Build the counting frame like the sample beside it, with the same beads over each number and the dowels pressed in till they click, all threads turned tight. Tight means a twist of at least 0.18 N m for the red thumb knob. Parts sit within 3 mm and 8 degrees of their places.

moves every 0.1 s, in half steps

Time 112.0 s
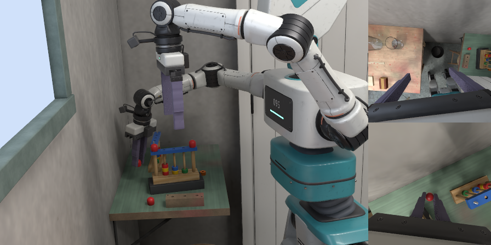C517 R448670691482598512556500583024e526594718 L489589547500600500480500598128e555537516

R541434571500490498500
R541434571500490500500
R539440566500492500500
R534452560500494498500
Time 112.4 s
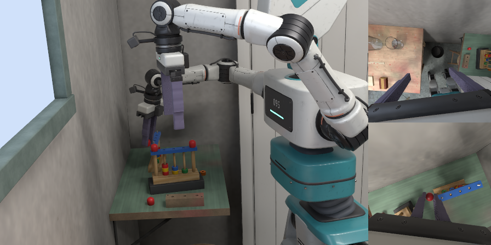C517 R457656707481598510549501587024e540594727 L489589547500600500480500598128e555537516

R527474547502494498500
R517500532
R508510517
R503508506
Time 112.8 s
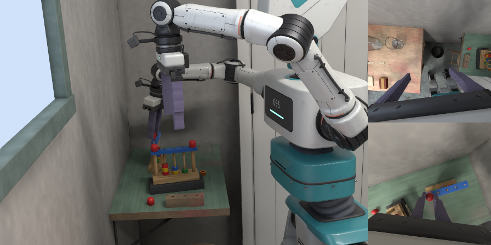C517 R461653714481598510547500588024e545595729 L489589547500600500480500598128e556537516

hold
hold
hold
R500506500
R500512500498500500500
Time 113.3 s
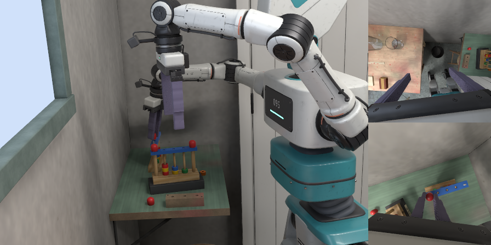C517 R461654715481598510547500588024e545595729 L489589547500600500480500598128e556537516

R500514500
R500512500
R500508500
R500508500
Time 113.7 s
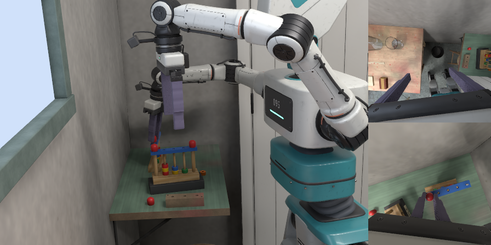C517 R461657715482598509547500588024e546595729 L489589547500600500480500598128e556537516

R500508500
R500506500
hold
hold
R500504500500500500510
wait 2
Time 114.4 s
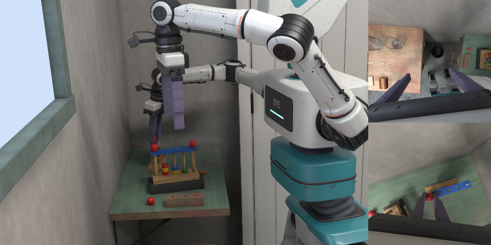C517 R461658715481598510547500588024e546596729 L489589547500600500480500598128e556537516

hold
hold
hold
R502500500497500494500
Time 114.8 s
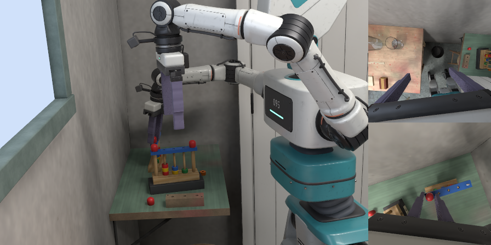C517 R461658715482598510547500588034e546596729 L489589547500600500480500598128e556537516

R502498500492500485500
R500498500488500479500
R500498498489500475500
R500496498492488481500
